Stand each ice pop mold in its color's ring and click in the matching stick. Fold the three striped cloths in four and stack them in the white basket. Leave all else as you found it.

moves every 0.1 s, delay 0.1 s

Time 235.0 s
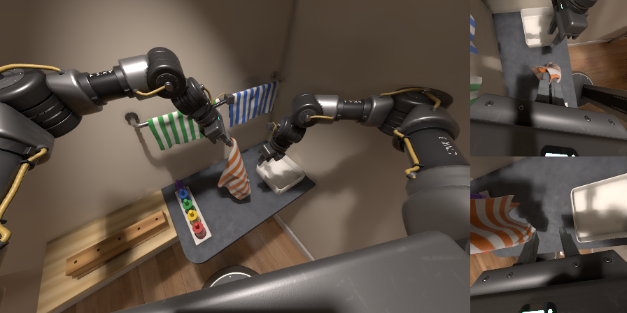C549 R530634359474595516584514553040e605554332 L496598352548587508517500401002e410536313 E489549

L499494501
hold
hold
hold
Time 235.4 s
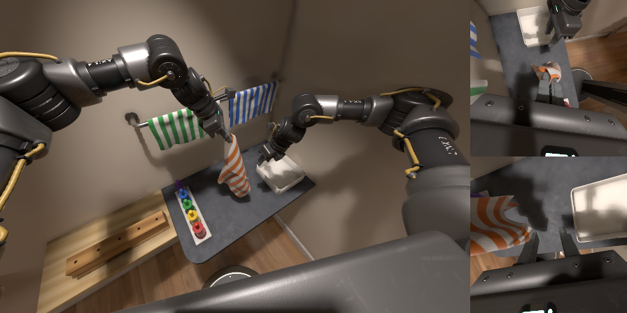C549 R530634359474595516584514553040e605554332 L496595352547588505511500401002e412533313 E489549

hold
hold
hold
hold
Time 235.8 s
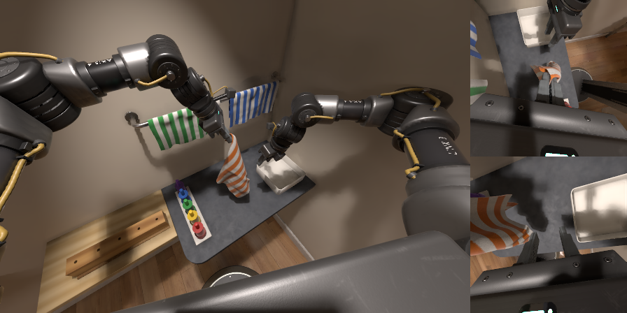C549 R530634359474595516584514553040e606554332 L496595352547588505511500401002e412533313 E489549

hold
hold
hold
hold
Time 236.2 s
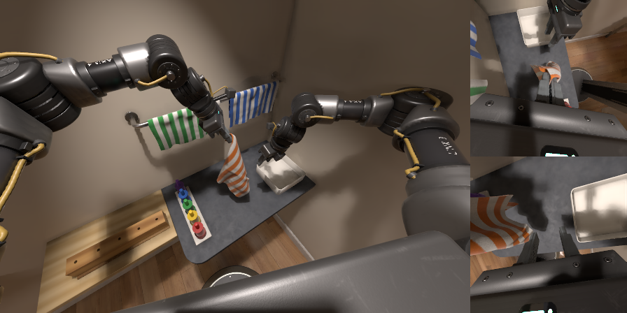C549 R530634359474595516584514553040e606554332 L496595352547588505512500401002e412533313 E489549

hold
hold
hold
hold
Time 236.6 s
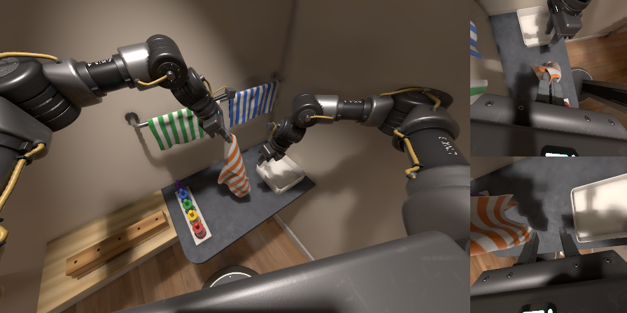C549 R530634359474595516584514553040e605554332 L496595352547588505512500401002e412533313 E489549

hold
hold
hold
hold
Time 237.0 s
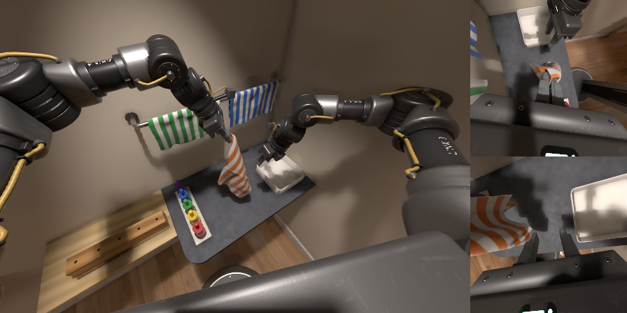C549 R530634359474595516584514553040e606554332 L496595352547588505512500401002e412533313 E489549

hold
hold
hold
hold
